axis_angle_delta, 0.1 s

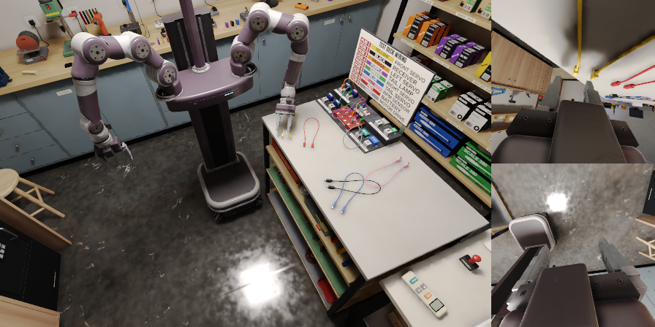R 238 -499 121, 0 0 -100, 0 -100 0, 94. L 301 285 44, 58 -42 -69, 58 82 -1, 46. Base. Camera 1158 -176 978, -61 17 -78, 36 93 -8

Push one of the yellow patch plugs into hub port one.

right position: 0.0 0.0 0.0; rotation: -0.02 -1.00 -0.06 0.1
left position: 0.1 0.1 -0.2; rotation: 0.47 0.88 -0.01 0.4; gripper: 2.4
base: 0.0 0.0 0.0
